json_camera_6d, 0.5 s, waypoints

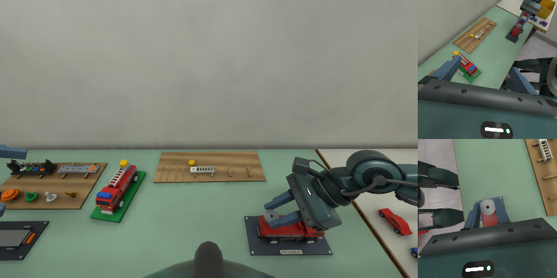R 150 178 400, -62 59 51, 0 -66 76, 31. L -335 65 283, 73 19 66, 43 63 -65, 110. Base. Head 0 40. Camera 510, 0 -77 -64
{"right": {"position": [0.150, 0.178, 0.400], "rotation": [-0.786, -0.466, -0.406, -0.002, -0.656, 0.755], "gripper": 0.031}, "left": {"position": [-0.335, 0.065, 0.283], "rotation": [0.533, -0.757, -0.377, 0.426, 0.625, -0.654], "gripper": 0.110}, "base": [0.000, 0.000, 0.000], "head": [-0.002, 0.697]}

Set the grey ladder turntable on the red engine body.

{"right": {"position": [0.158, 0.179, 0.401], "rotation": [-0.787, -0.465, -0.407, -0.003, -0.656, 0.755], "gripper": 0.021}, "left": {"position": [-0.335, 0.065, 0.283], "rotation": [0.533, -0.757, -0.377, 0.426, 0.625, -0.654], "gripper": 0.110}, "base": [0.000, 0.000, 0.000], "head": [0.001, 0.697]}
